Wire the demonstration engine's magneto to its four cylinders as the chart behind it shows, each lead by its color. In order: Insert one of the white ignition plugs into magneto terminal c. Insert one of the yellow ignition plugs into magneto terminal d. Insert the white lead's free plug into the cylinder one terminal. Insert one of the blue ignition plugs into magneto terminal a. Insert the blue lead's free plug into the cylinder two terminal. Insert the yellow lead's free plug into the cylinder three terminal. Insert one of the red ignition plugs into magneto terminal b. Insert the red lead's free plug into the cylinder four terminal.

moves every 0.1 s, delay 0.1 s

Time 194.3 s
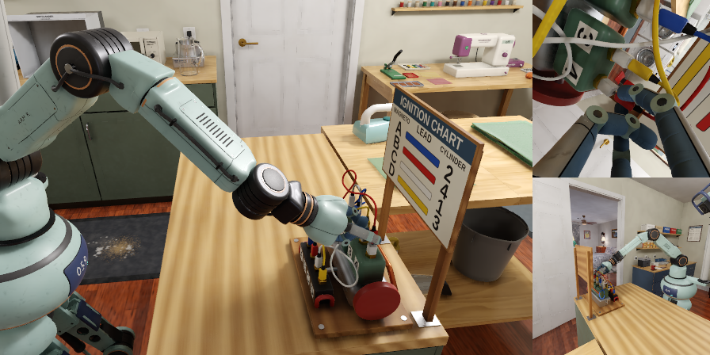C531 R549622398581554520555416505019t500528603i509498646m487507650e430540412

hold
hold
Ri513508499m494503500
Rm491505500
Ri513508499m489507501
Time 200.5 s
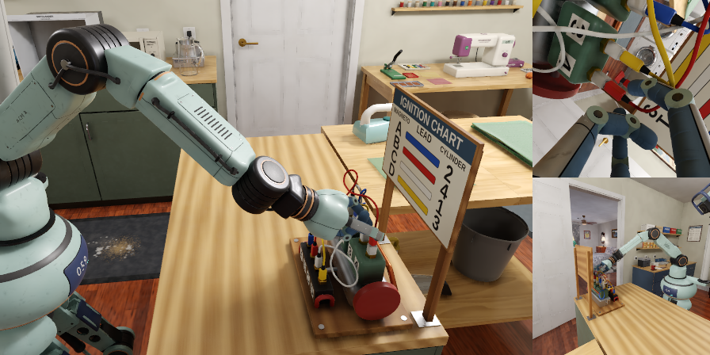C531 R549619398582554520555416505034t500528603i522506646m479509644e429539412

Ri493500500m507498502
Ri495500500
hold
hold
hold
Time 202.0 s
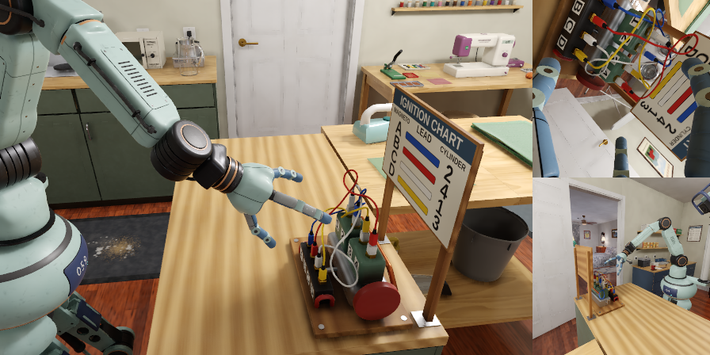C531 R511608401573564524561423516142t500419646i570540647m429541646e405517417

R448500515497493506500
R454501512497493506500
R463501506497493506500
R472501502497494505500
R485501500498496503500
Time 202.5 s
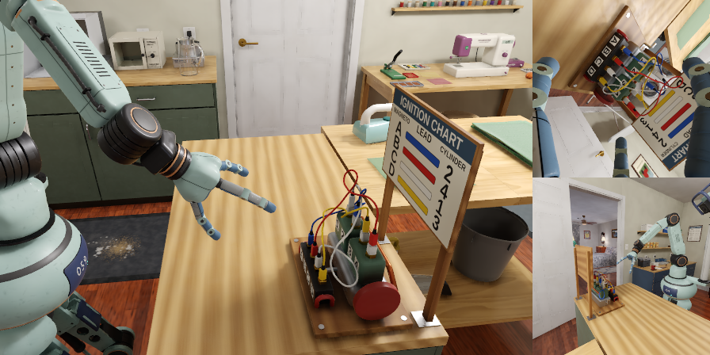C531 R486608407564571528566430528142t500418646i570540647m429541647e389508423

hold
R500501500
hold
hold
hold
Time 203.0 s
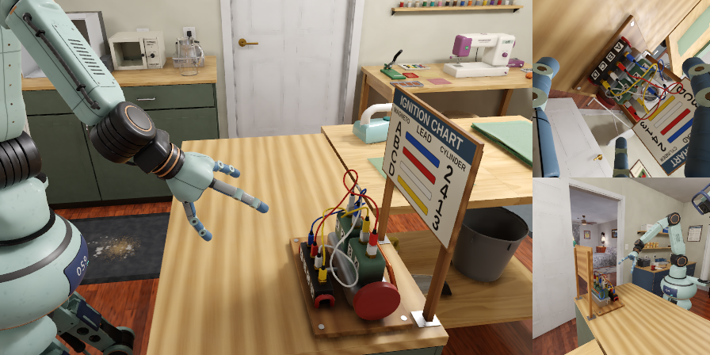C531 R484608407562573528566431530142t500418646i570540647m429541647e387507424

hold
hold
hold
hold
hold
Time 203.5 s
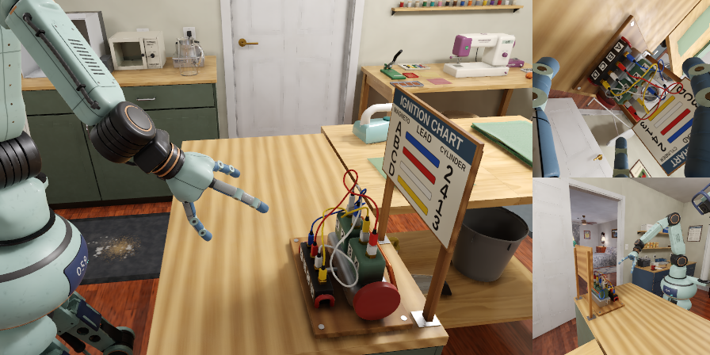C531 R484608407562573528566432530142t500418646i570540647m429541647e387507424

done
